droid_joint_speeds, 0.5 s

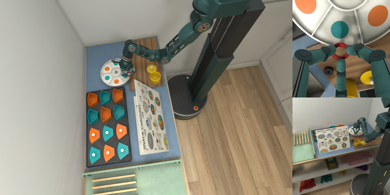R joints 1 28 105 24 -99 153, 542 37 84, 0 1 -100, -80 -61 0, 23, tips 0 -20 153, 17 10 153, -17 10 153. Torso joints 669. Base. Camera 434 668 1117, 1 -37 -93, -99 14 -6

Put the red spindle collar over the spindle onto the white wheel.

[0.16, 0.43, -0.89, 0.06, 0.36, -0.32, 0.95, 0.000, 0.005, -0.002, -0.007, -0.005, -0.005, 0.007, -0.005, -0.005, 0.000, 0.000, 0.000, 0.000]
